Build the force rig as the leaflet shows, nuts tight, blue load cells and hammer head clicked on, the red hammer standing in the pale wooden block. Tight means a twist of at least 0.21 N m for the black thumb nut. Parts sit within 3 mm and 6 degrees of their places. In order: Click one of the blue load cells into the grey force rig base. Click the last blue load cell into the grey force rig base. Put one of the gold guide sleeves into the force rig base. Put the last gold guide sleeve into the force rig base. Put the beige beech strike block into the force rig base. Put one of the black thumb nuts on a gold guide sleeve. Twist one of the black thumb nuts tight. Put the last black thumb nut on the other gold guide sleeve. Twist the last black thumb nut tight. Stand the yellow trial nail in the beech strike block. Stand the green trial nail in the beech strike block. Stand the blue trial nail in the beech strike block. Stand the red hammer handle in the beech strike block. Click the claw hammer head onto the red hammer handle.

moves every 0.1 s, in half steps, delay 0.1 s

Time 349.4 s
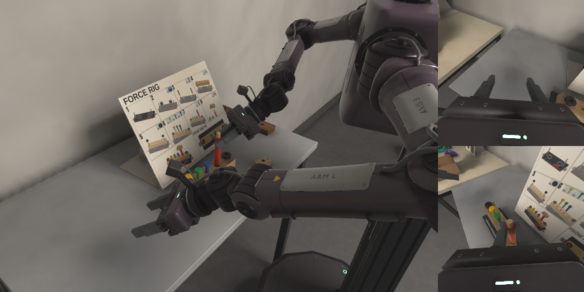C534 R504636451424557470464500593017e580579548 L465634373420558517521500598070e567554314

R502510500
R502510502
R504510502
R504510502
R502510500
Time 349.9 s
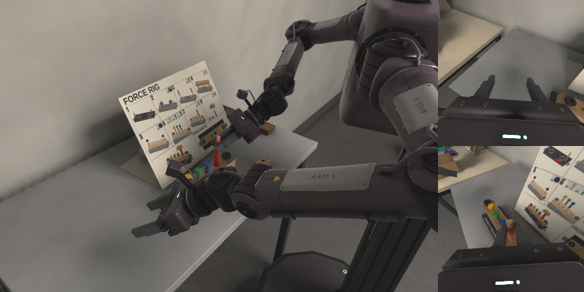C534 R504638451424557470464500593017e579580547 L465634373420558517521500598070e567554314

R502510500
R504510500
R504508502502500500500
R502504502
hold
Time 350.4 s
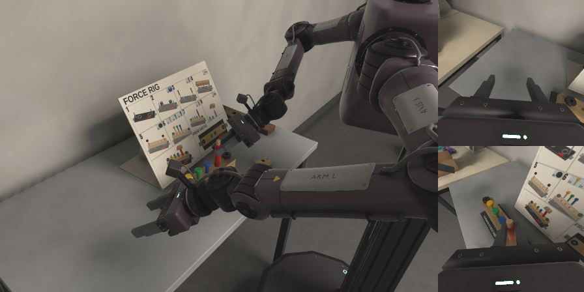C534 R504642451424557470464500593017e579581546 L465634373420558517521500598070e567554314

hold
R502502502500500500515
hold
hold
hold
hold
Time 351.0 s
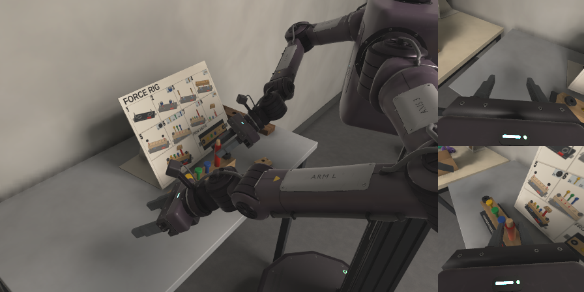C534 R504642451424558471464500593032e579581546 L465634373420558517521500598070e567554314

hold
R504488500 L508498506498502500478
R502460500 L527504531492508496500
R502430504500500500538 L547508558484516491500
R503410512500502500500 L557510571480522489500
